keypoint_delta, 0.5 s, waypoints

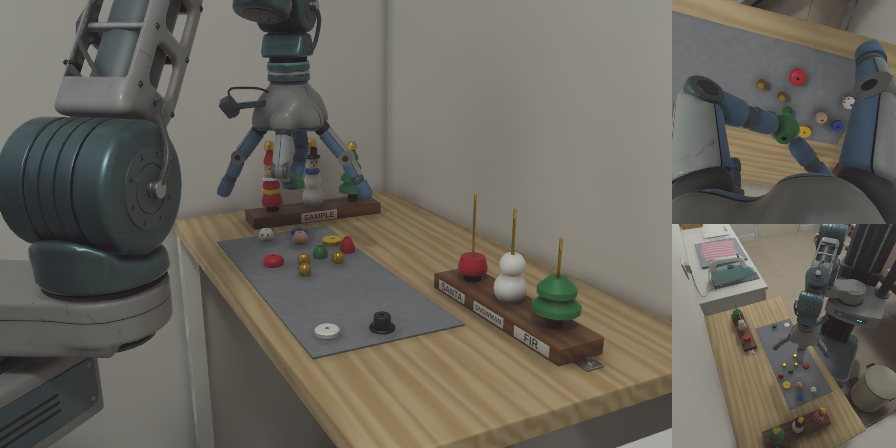R -68 251 972, 0 100 0, 16 0 99, 23, tips 0 -21 127, 105 0 152, 0 21 128, -106 0 152. Camera 370, -1 30 95, 100 2 0

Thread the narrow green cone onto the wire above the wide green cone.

R593467422502500514501500485t500507495i494500503m500489491r507500504
